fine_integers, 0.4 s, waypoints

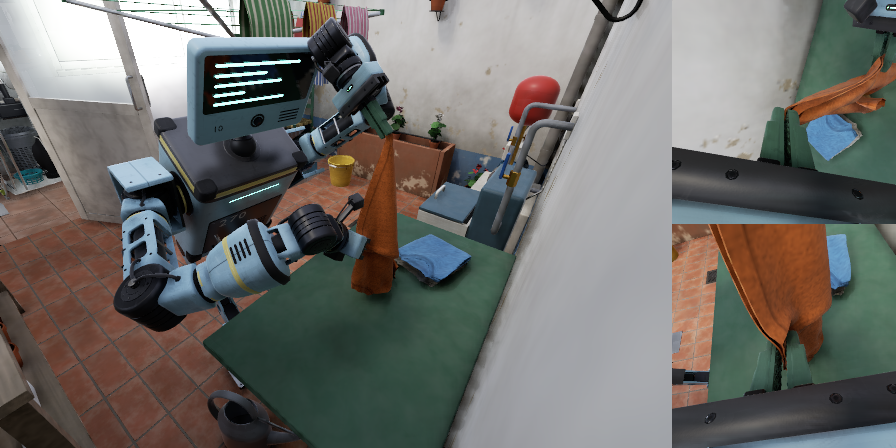R 545 42 980, -9 78 -62, 99 12 1, 7. L 536 110 1233, 71 8 -70, -70 -7 -71, 3. Base. Camera 890 -416 1409, -57 62 -55, 72 69 3
54486,4250,98017,-15617,-17640,-7702,740,53552,10991,123349,-18354,16492,-6864,269,0,0,0

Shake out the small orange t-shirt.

54588,3637,98226,-15752,-17771,-7806,240,53545,10992,123363,-18349,16490,-6866,557,-6,0,0
